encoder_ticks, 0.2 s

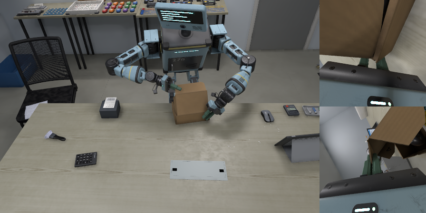R joints 108 62 -83 127 -143 12 -33, 527 -95 213, 55 82 -17, -27 -2 -96, 2. L joints 117 28 -96 72 -62 54 35, 628 62 43, 3 -61 -79, -4 79 -61, 18. Torso joints 316. Base. Camera 1760 -235 1169, -75 0 -66, 6 100 -6
3276,2752,1106,3496,423,2189,1669,2,3379,2363,954,2864,1345,2666,2449,18,316,0,0,2048

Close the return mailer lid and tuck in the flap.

3072,2730,1274,3490,227,2165,1669,0,3379,2363,954,2865,1345,2665,2451,18,316,0,0,2048
